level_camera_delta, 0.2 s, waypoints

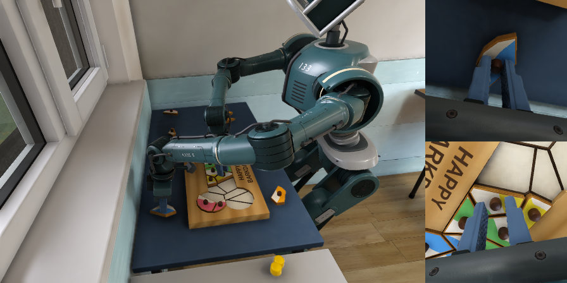R 15 599 731, 9 99 -6, -55 0 -83, 22. L -172 614 584, -11 99 -1, 14 0 -99, 14. Base. Camera 656, -2 55 84, 100 4 0

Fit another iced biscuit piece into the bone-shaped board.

R493479517499499500506 L503466508500511500497 B500500500
